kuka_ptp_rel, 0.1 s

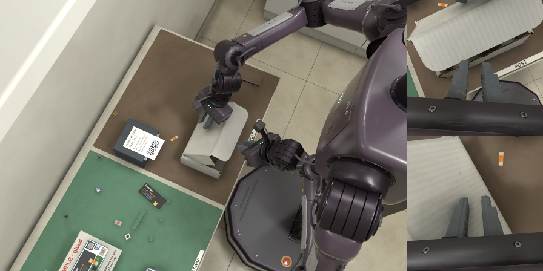R joints 43 29 -69 93 -62 -34 65, 443 -6 132, 15 31 -94, 91 -42 0, 16. L joints -14 27 -69 128 65 -56 -27, 295 31 180, 54 -18 -82, -47 -87 -12, 16. Torso joints 882. Base. Camera 296 472 1345, 10 -34 -94, -91 -41 5

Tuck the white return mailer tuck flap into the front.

R: PTP_REL {A1 -0.15, A2 0.03, A3 -0.12, A4 -0.10, A5 0.36, A6 -0.03, A7 -0.28}
R: GRIP(15.8)
L: PTP_REL {A1 1.13, A2 -2.69, A3 3.40, A4 -1.04, A5 -4.56, A6 -7.30, A7 -1.92}
SET_torso({t1 1.9})
